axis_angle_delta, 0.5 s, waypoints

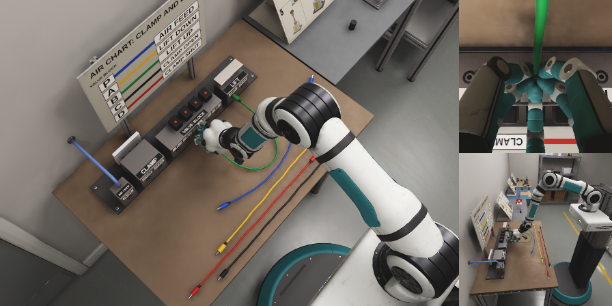R 713 -45 906, 68 0 -74, 60 59 55, 6, tips 0 -15 146, 15 -3 146, 7 6 144, -5 7 143, -7 -5 144. Base. Camera 240 367 2264, 25 -28 -93, -75 -66 0

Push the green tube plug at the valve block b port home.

position: -0.2 0.0 -0.1; rotation: -0.10 -0.99 0.04 0.3; gripper: 0.0; thumb: 0.0 1.0 -0.5; index: -1.4 0.3 -0.7; middle: -0.7 -0.6 -0.5; ring: 0.5 -0.6 -0.4; little: 0.7 0.6 -0.5
base: 0.0 0.0 0.0
